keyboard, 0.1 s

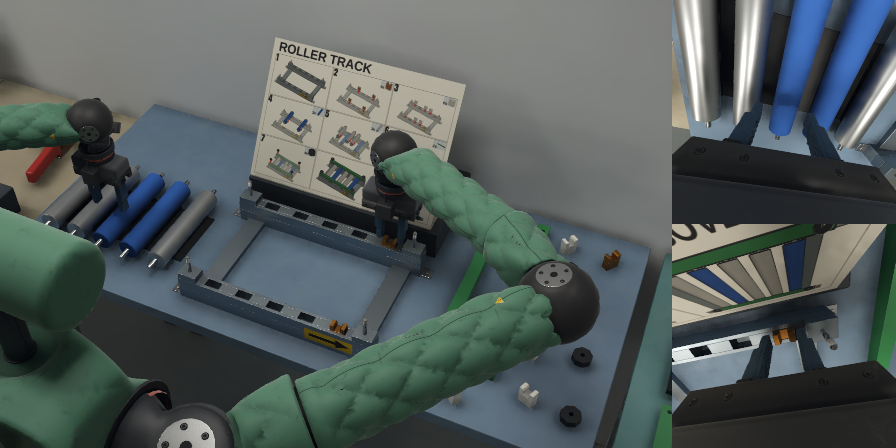R 98 1242 1259, 0 100 0, 91 0 -42, 34. L -489 1236 1357, 0 100 0, 90 0 -43, 57. Base. Camera 1322, -1 69 72, 100 1 0

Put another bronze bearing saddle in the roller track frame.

R> d7 r21 s2 x2 L> a1
